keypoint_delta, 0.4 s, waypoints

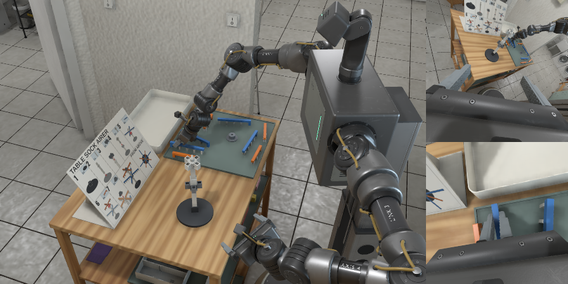R -180 1319 1543, -54 82 17, 31 0 95, 12. L 71 978 765, -34 52 78, 76 -33 55, 110. Base. Camera 1368, -1 65 76, 100 1 0

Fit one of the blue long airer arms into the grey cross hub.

R538409397501499498490499477 L501500500 B500500500
